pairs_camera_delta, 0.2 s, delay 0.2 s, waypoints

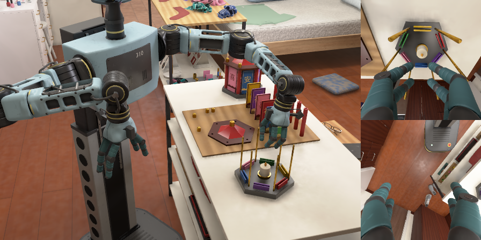R -157 109 1117, 1 86 52, 68 -39 63, 112, tips 19 -66 131, 19 66 131, -19 66 131, -19 -66 131. L 313 75 1433, -21 87 45, 23 49 -84, 27, tips 19 22 131, 19 -22 131, -19 -22 131, -19 22 131. Base. Camera 979, -1 -86 -51

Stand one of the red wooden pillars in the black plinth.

R: position x=+1 y=+0 z=+0 rotation rx=-0.1 ry=+0.0 rz=+0.0 | L: position x=+89 y=-97 z=+82 rotation rx=+3.7 ry=-3.8 rz=-14.9 grip=-1 thumb thumb_x=+0 thumb_y=-1 thumb_z=+0 index index_x=+0 index_y=+1 index_z=+0 middle middle_x=+0 middle_y=+1 middle_z=+0 ring ring_x=+0 ring_y=+0 ring_z=+0 | base forward=+0 left=+0 turn_left=-0.1
